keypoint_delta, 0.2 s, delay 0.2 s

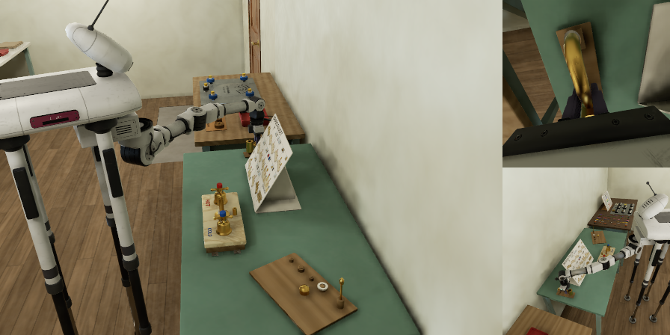R 5 977 2074, 0 100 0, 21 0 -98, 19. Base. Camera 1027, -1 47 88, 100 3 0

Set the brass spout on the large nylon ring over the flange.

R497410495509500492492500511 B500500500
